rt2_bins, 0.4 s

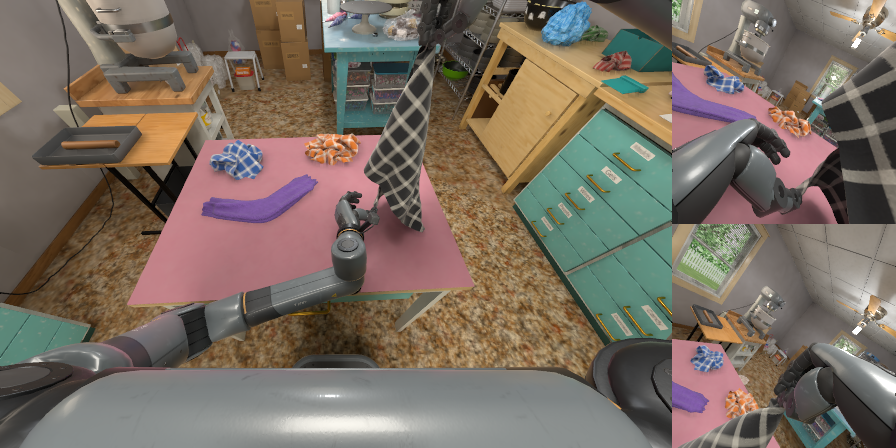R 567 -152 579, 34 23 -91, 75 52 41, 0, tips 15 46 120, 24 53 123, 6 56 123, -13 51 121. L 545 -84 204, 64 -64 -41, -71 -71 0, 45, tips 17 -16 124, 26 -77 125, 6 -78 125, -15 -78 121. Base. Head 0 54. Camera 123 0 696, 58 0 -81, 0 -100 0

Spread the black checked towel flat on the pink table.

0 128 128 128 128 128 128 255 128 128 128 128 128 128 128 128 128 128 128 128 131 125 126 128 128 128 136 128 128 128 128 128 128 128 128 128 128 128 128 128 128 128 128 128
